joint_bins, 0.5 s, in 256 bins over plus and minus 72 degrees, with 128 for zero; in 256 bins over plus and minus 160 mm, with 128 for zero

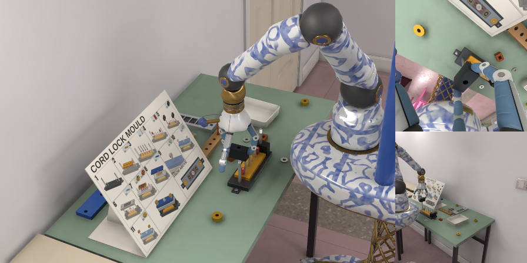R joints -81 35 -63 128 44 46 73, 365 158 146, -2 -3 -100, 8 -100 3, 105, tips 0 -111 126, 29 14 147, -37 11 149. Torso joints 583. Base. Camera -243 1433 1209, 41 -71 -57, -88 -47 -5

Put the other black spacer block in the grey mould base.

131 130 131 128 131 126 126 162 128 128 128 128 128 128 128 128 128 128 128 128 128
